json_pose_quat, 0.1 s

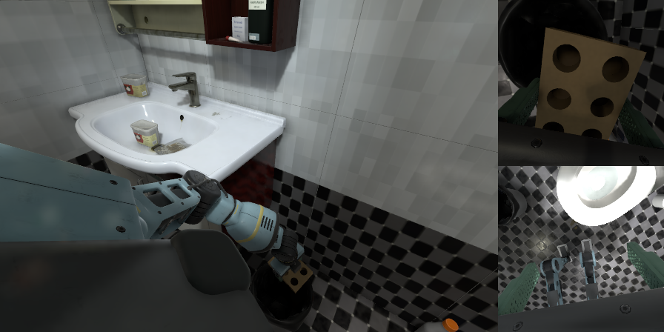R 408 -142 958, 0 0 -100, 0 -100 0, 110. L 536 368 446, 28 8 -96, 95 14 29, 90. Base. Head 59 36. Camera 193 75 1210, 41 69 -59, 86 -51 0
{"right": {"position": [0.408, -0.142, 0.958], "rotation": [0.000, -1.000, 0.000, 0.000], "gripper": 0.110}, "left": {"position": [0.536, 0.368, 0.446], "rotation": [0.081, 0.645, 0.750, 0.122], "gripper": 0.090}, "base": [0.000, 0.000, 0.000], "head": [1.035, 0.631]}

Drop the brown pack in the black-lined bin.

{"left": {"position": [0.538, 0.369, 0.404], "rotation": [0.092, 0.643, 0.748, 0.132], "gripper": 0.088}, "head": [1.032, 0.632]}
